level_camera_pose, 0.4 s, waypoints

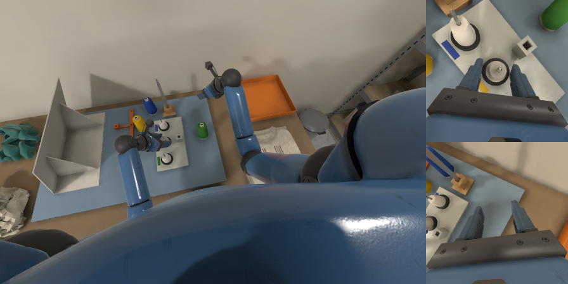R -37 612 554, -48 77 42, 66 0 76, 54. L -237 727 355, 36 80 48, 80 0 -60, 54. Base. Camera 792, 1 90 43, 100 -1 0
R491653389452577542566500576054 L441682339536580548580500440054 B500500500

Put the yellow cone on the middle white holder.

R463649379446576536556501583075 L430660320535578552582500443054
